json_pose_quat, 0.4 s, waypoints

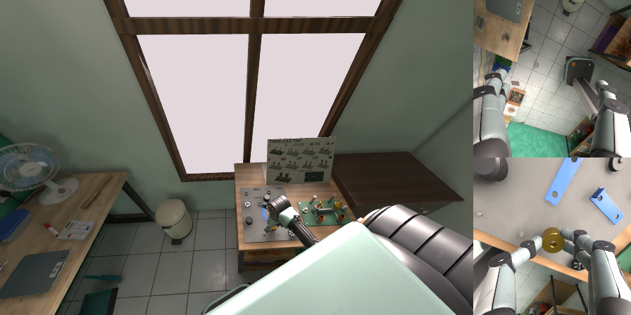R 319 -333 51, 2 -9 -100, 21 -97 9, 26, tips 0 -22 145, 12 20 146, -12 22 147. L 389 453 521, 1 -1 -100, 0 -100 1, 126, tips 0 75 145, 12 -74 147, -12 -74 147. Base. Head -26 46. Camera 125 -34 862, 63 -30 -72, -43 -90 0
{"right": {"position": [0.319, -0.333, 0.051], "rotation": [0.047, 0.993, 0.107, 0.005], "gripper": 0.026, "thumb": [0.000, -0.022, 0.145], "index": [0.012, 0.020, 0.146], "middle": [-0.012, 0.022, 0.147]}, "left": {"position": [0.389, 0.453, 0.521], "rotation": [0.004, 1.000, 0.000, 0.007], "gripper": 0.126, "thumb": [0.000, 0.075, 0.145], "index": [0.012, -0.074, 0.147], "middle": [-0.012, -0.074, 0.147]}, "base": [0.000, 0.000, 0.000], "head": [-0.449, 0.801]}

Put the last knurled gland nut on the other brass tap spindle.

{"right": {"position": [0.319, -0.333, 0.074], "rotation": [0.049, 0.994, 0.102, 0.005], "gripper": 0.011, "thumb": [0.000, -0.009, 0.141], "index": [0.012, 0.011, 0.144], "middle": [-0.012, 0.012, 0.143]}, "left": {"position": [0.389, 0.454, 0.521], "rotation": [0.003, 1.000, 0.000, 0.008]}, "head": [-0.438, 0.801]}
